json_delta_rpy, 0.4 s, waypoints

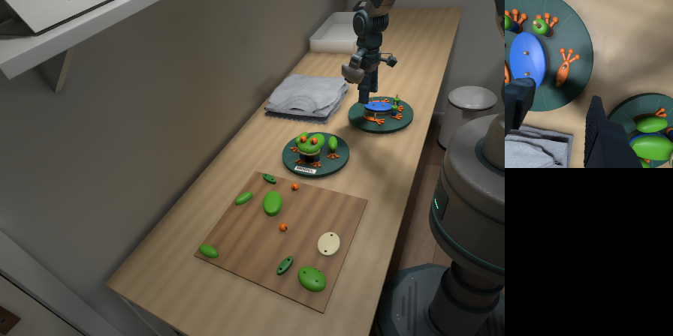R 393 -316 134, 2 8 -100, 26 96 8, 62. Base. Camera 302 673 748, 38 -65 -66, -92 -35 -18

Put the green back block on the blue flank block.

{"arm": {"position": {"x": 75.9, "y": 129.0, "z": 14.1}, "rotation": {"roll": 0.3, "pitch": -0.2, "yaw": -17.4}}, "base": {"forward": 0.0, "left": -0.2, "turn_left": 0.0}}
